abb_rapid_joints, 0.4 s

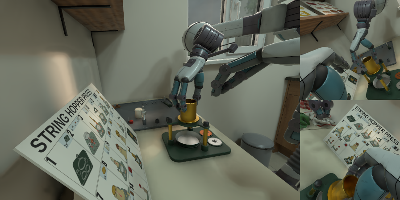R joints 105 46 -98 127 49 -62 61, 596 -29 171, 1 -1 -100, 86 51 1, 49, tips 21 22 153, 34 92 155, 8 91 155. L joints -19 110 15 133 44 2 40, 536 192 233, 26 -36 -90, -51 73 -45, 119, tips 21 14 152, 30 -130 154, 6 -130 154. Torso joints 516. Base. Camera 742 435 344, -1 -95 -30, -100 4 -7
T_ROB_R: MoveAbsJ [105.0,46.0,-98.5,126.5,49.2,-61.8,61.0], vmax, fine, tool0;
T_ROB_R: g_MoveTo 48.7;
T_ROB_R: Set_thumb [21.2,22.4,153.3];
T_ROB_R: Set_index [33.5,91.7,154.8];
T_ROB_R: Set_middle [8.1,91.2,154.7];
T_ROB_L: MoveAbsJ [-19.2,110.0,14.7,133.0,44.1,2.3,40.4], vmax, fine, tool0;
T_ROB_L: g_MoveTo 119.0;
T_ROB_L: Set_thumb [21.4,13.6,151.9];
T_ROB_L: Set_index [29.9,-129.7,153.6];
T_ROB_L: Set_middle [5.8,-130.3,154.4];
Set_torso [515.7];
Set_base [0.0,0.0,0.0];

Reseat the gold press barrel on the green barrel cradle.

T_ROB_R: MoveAbsJ [104.4,45.9,-98.5,126.3,48.5,-61.5,61.1], vmax, fine, tool0;
T_ROB_R: g_MoveTo 34.0;
T_ROB_R: Set_thumb [23.1,46.3,148.3];
T_ROB_R: Set_index [31.5,79.7,151.7];
T_ROB_R: Set_middle [9.1,80.2,150.7];
T_ROB_L: MoveAbsJ [-19.3,110.0,14.7,133.0,44.1,2.3,40.4], vmax, fine, tool0;
T_ROB_L: Set_thumb [21.3,13.5,151.9];
T_ROB_L: Set_index [30.0,-129.6,153.6];
T_ROB_L: Set_middle [5.8,-130.1,154.5];
Set_base [0.1,0.1,0.0];
